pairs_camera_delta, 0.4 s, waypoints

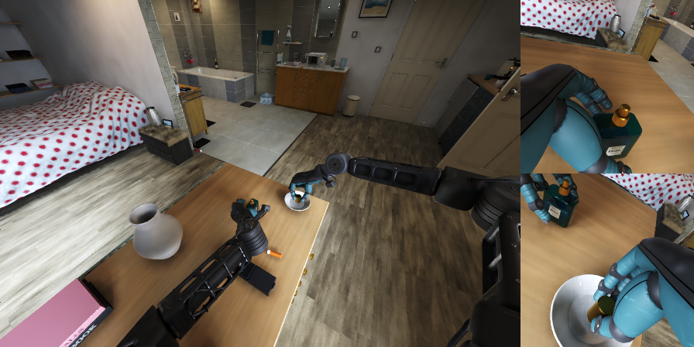R 157 97 723, -5 81 58, -86 -33 38, 15, tips 15 27 125, 25 57 126, 6 57 125, -10 43 56. L -36 136 692, 37 6 93, 87 34 -37, 71, tips 15 -4 125, 24 -90 126, 6 -89 125, -10 -40 66. Base. Camera 585, 0 -76 -65

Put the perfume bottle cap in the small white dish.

R: position x=+0 y=+10 z=+9 rotation rx=+0.1 ry=+0.1 rz=-0.1 grip=-15 thumb thumb_x=+2 thumb_y=+18 thumb_z=-5 index index_x=-4 index_y=-13 index_z=-5 middle middle_x=+0 middle_y=-5 middle_z=-2 ring ring_x=+0 ring_y=-1 ring_z=+0 | L: position x=+0 y=+0 z=+0 grip=-1 thumb thumb_x=+0 thumb_y=-1 thumb_z=+0 index index_x=+0 index_y=+0 index_z=+0 middle middle_x=+0 middle_y=-1 middle_z=+0 ring ring_x=+0 ring_y=+0 ring_z=-1 | base forward=+0 left=+0 turn_left=+0.0
